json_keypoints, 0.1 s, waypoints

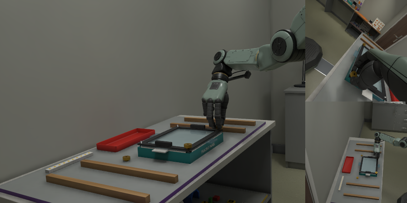R 499 -405 83, 0 -1 -100, 36 93 -1, 20, tips 21 37 148, 30 78 150, 7 76 149, -14 52 68. Base. Camera 454 878 370, 22 -96 -15, -97 -22 -6
{"arm": {"points": [499.4, -404.2, 203.2, 492.1, -424.0, 83.3, 506.6, -386.4, 83.0], "thumb": [20.7, 37.4, 148.1], "index": [30.4, 77.6, 149.6], "middle": [7.5, 76.0, 149.4], "ring": [-13.6, 52.0, 67.8]}, "base": [0.0, 0.0, 0.000]}

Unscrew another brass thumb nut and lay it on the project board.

{"arm": {"points": [497.8, -402.9, 207.5, 483.9, -422.8, 87.6, 511.2, -383.7, 87.4], "thumb": [20.8, 34.0, 148.1], "index": [30.7, 79.7, 149.6], "middle": [7.5, 79.1, 149.4], "ring": [-13.5, 51.1, 68.1]}, "base": [-0.2, -0.1, -0.001]}
